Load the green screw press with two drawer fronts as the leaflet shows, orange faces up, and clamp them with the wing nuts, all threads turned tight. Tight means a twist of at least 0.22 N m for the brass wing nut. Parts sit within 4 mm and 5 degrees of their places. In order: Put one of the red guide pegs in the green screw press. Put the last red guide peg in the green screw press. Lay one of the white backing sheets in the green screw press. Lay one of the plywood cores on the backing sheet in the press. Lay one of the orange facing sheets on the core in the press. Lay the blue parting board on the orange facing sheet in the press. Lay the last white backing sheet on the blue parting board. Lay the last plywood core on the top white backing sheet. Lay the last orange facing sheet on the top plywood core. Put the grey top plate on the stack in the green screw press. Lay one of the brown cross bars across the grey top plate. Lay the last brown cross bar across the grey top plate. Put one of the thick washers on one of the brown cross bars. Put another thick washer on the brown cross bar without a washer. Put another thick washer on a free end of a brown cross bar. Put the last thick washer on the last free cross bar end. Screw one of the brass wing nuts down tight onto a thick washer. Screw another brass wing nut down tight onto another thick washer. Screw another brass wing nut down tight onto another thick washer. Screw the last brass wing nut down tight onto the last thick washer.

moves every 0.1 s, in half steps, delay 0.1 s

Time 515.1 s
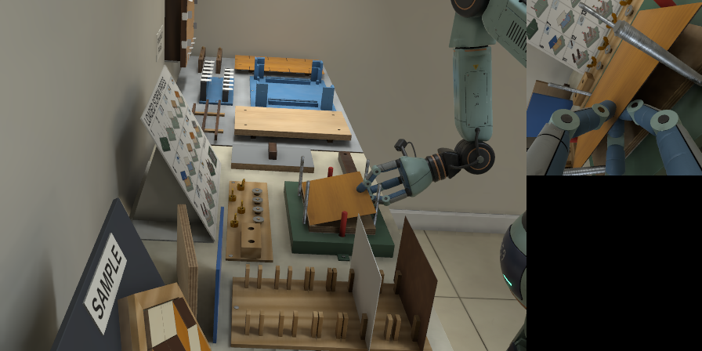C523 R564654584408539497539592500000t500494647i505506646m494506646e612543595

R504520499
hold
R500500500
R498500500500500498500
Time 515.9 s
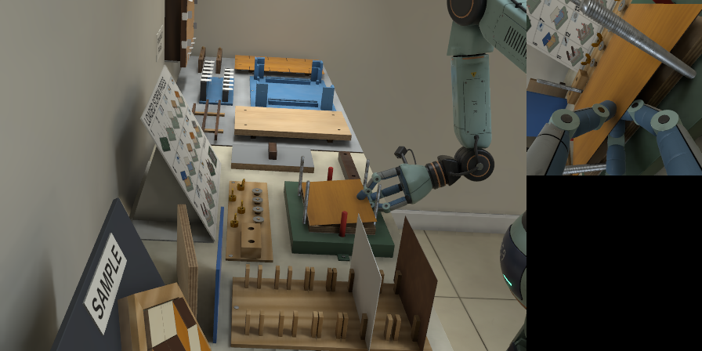C523 R565656584408539497539592500000t500494647i505506646m494506646e612546596

R518496499t500492500i507501500m494501501
R529494501t500491500i508502501m493502501
R535492502t500493500i508502501m493502501
R531494501t500496500i504502501
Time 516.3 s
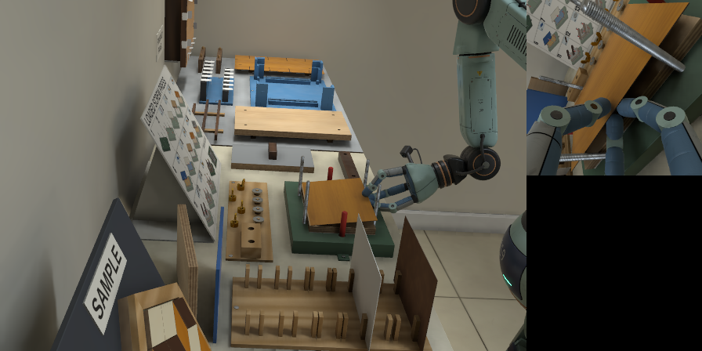C523 R570655584408539497539592500013t500485647i513507647m488507647e617545598

R516496499t500499500i501500500m499500500
R504500499t500501500i499500500
hold
hold
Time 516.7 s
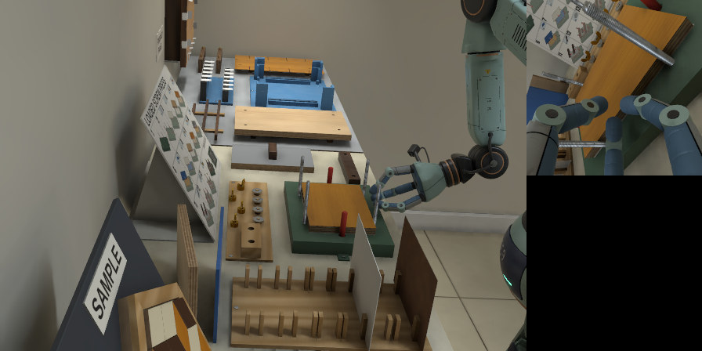C523 R572654584408539497539592500015t500485647i513508647m487507647e619544599

R512474502t500494500i505503500m495503500
R521450503502496502500t500492500i507504500m493504500
R508438499505480507500
R489436494510460511500
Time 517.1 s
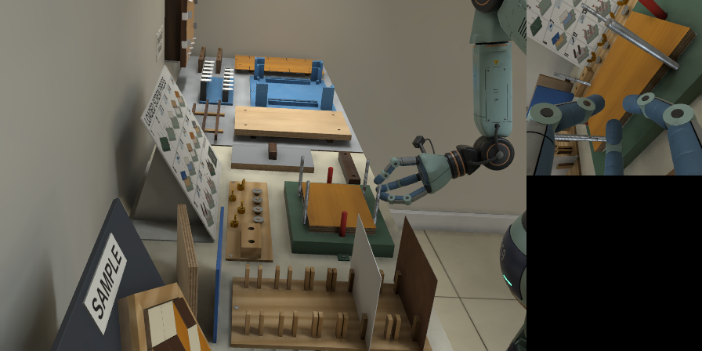C523 R574646584408537492537593504027t500478647i518511647m482510647e624536597

R468430487518442513500
R451426475525432514500
R435430460528422512500
R422440446532414509500
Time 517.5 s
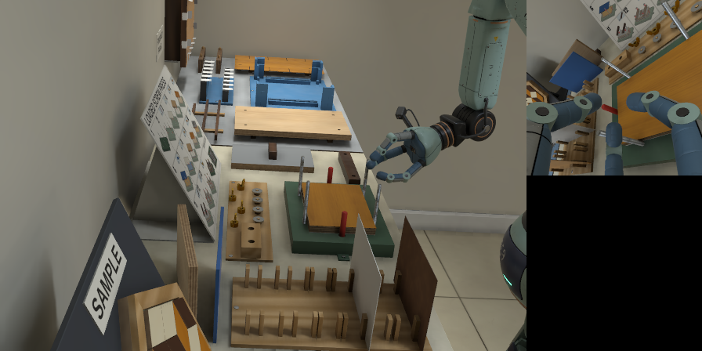C523 R564630577418534454519592535030t500477647i520511647m480511647e618524586

R416458431535412506500
R410474417537410506500
R406486410539412506500
R402494404541412505500
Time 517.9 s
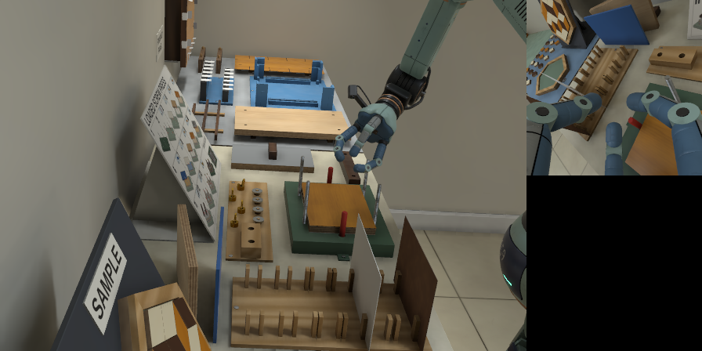C523 R546624559460550423481578560030t500477647i520511647m480511647e600520570

R403500402544416507500
R403502400544420511500
R403500398545424515500
R404502398545428517500
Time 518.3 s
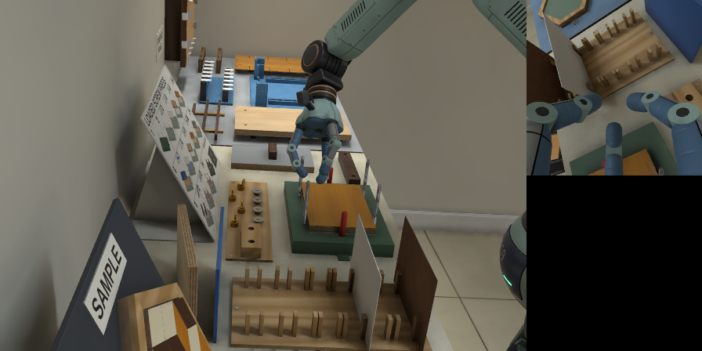C523 R526625538502574433438554557030t500477647i520511647m480511647e583522550

R405502400546432519500
R405502400544436523500
R407502400545440525500
R408500397545442527500
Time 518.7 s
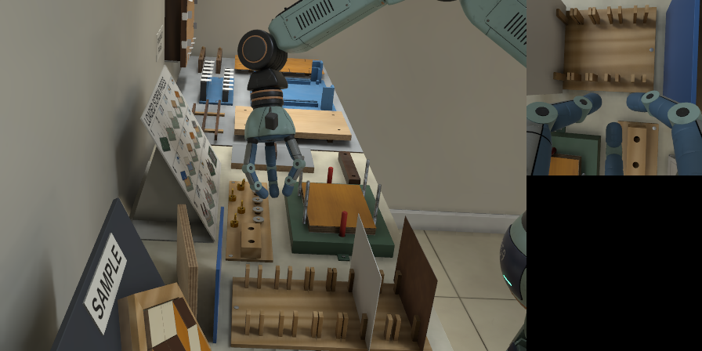C523 R506626517515593467409526532030t500477647i520511647m480511647e573527528

R413502401541450528500
R420502408537454526500
R440502431528466522500
R461502458519480515500
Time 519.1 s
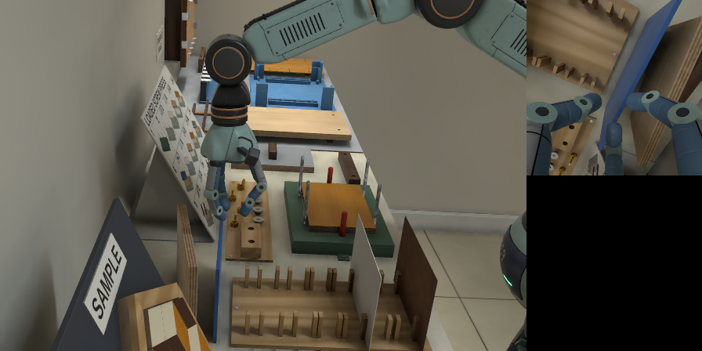C523 R489626499503600497400504502030t500477647i520511647m480511647e568534510

R483500482508492509500
hold
R500500502
R500502502500500500500
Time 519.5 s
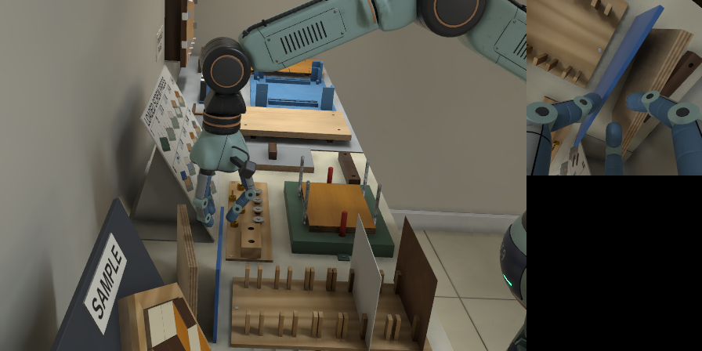C523 R487626497500600500400500499030t500477647i520511647m480511647e568535507

R500504502
R503516504500500498500
R505532505
R505542505500500498500
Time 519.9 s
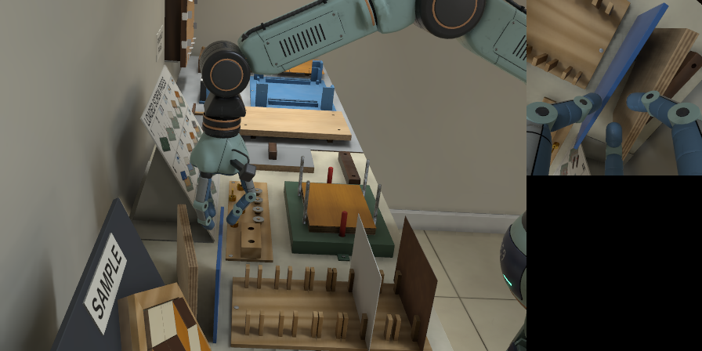C523 R487630497500600500400500499030t500477647i520511647m480511647e567536508

R505542503
R502538502
R500532502
R500518500
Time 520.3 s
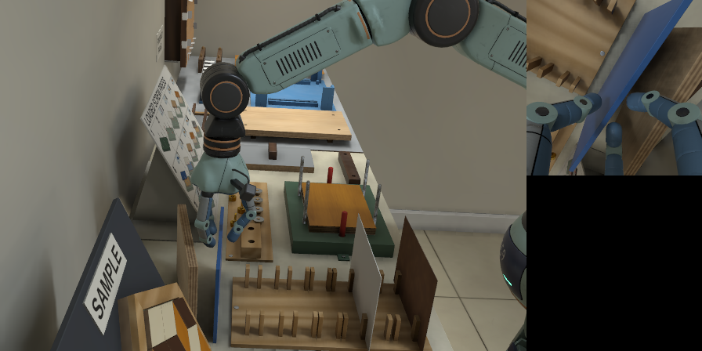C523 R488639498501600500400501498030t500477647i520511647m480511647e566540508

hold
R500500500
hold
R500500500t500506500i494497500m505497500
Rt500512500i489494500m511494500
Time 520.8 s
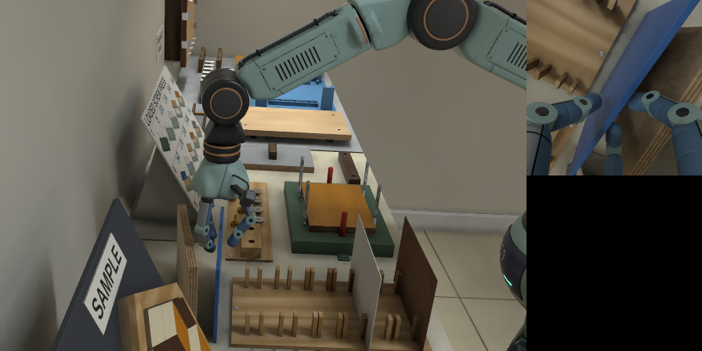C523 R488639498501600500400501498029t500478647i519511647m480511647e565540508

R500502500t500510500i492495500m508495500
R500502500t500507497i490494495m510495495
Rt500503500i496498500m504498500
Rt500508496i490494495m510494495
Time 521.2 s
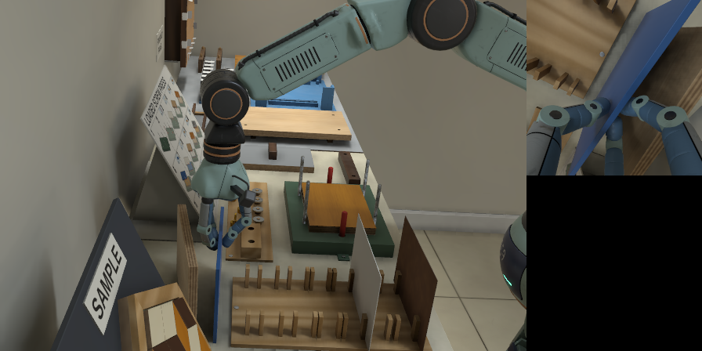C523 R488639498501600500400501498008t500487647i509506646m490506646e565540508

Rt500517491i482489488m517489489
Rt500525484i474483477m526483478
Rt500522486i480485483m520485483
Rt500522487i477485481m523485481
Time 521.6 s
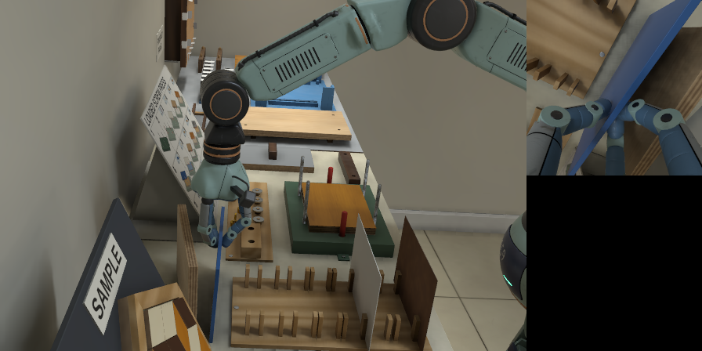C523 R488639498501600500400501498001t500489646i505505644m494505644e565540508

R500496500t500524485i476484479m524484479
R500490500i475484478m525484478
R500470500
R503446504496502499500
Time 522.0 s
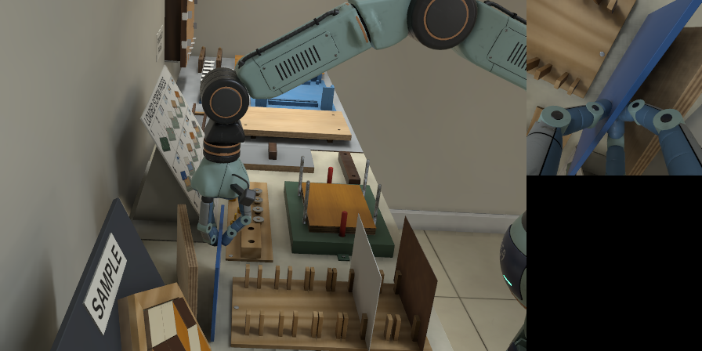C523 R488637498501600500400501498001t500489645i505505644m494505644e566539508

R519426527483514497500
R535422555468530491500
R554438581455546485500
R567464590450556480500
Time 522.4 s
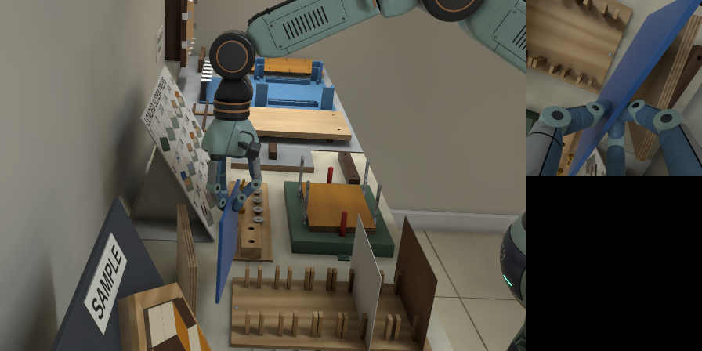C523 R494622507504598479402508518001t500489645i505506644m494505644e572528519

R576486595448560476500
R580498592445562474500
R582504594443566475500
R584506596444572477500
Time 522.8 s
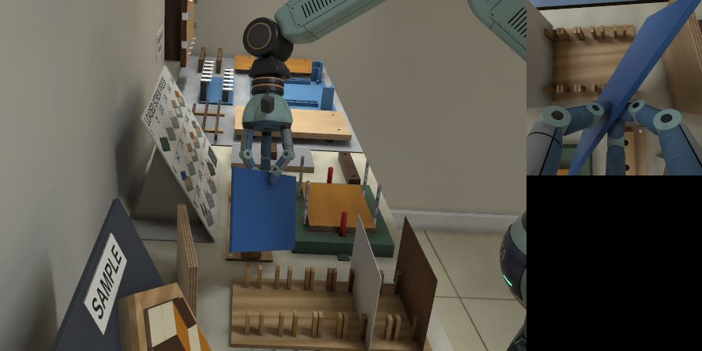C523 R513620528498577436428543554001t500489645i505506644m494506644e580522540

R589510597442576479500
R590510595442578481500
R588510593443580483500
R587510589445582485500
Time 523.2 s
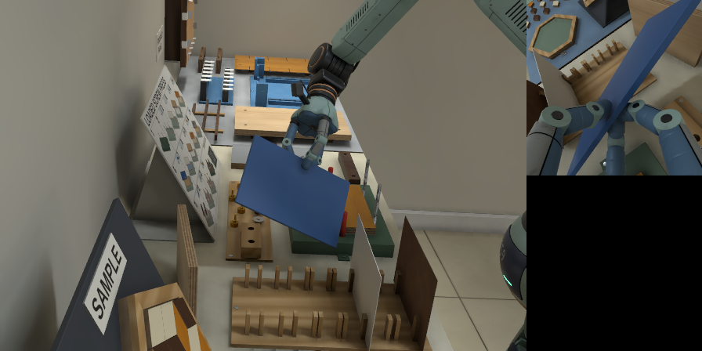C523 R529621546467551421466572561001t500490645i505506644m495506644e591521561

R587512585447584488500
R588510583450586490500
R590510583452588492500
R588508581456588493500
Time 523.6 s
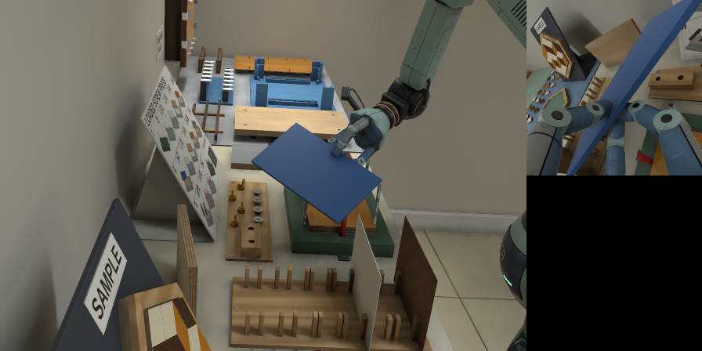C523 R547622565423528443506593537001t500490645i505506644m495506644e606522577

R588508579463586494500
R587506575469582495500
R570504556477564496500
R544504535488542498500
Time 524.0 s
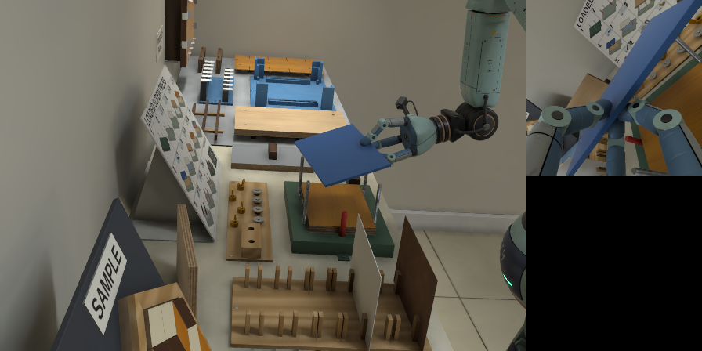C523 R564623582403523490523597504001t500490645i505506644m495506644e620522586

R519502517496520499500
hold
hold
hold
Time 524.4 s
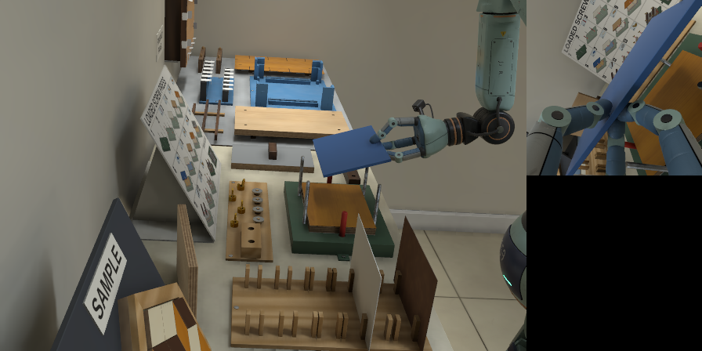C523 R567624584403524498524597500001t500490645i505506644m495506644e622522586

hold
hold
R487520496501500494500
R476542492504500485500
R476556492503500483500
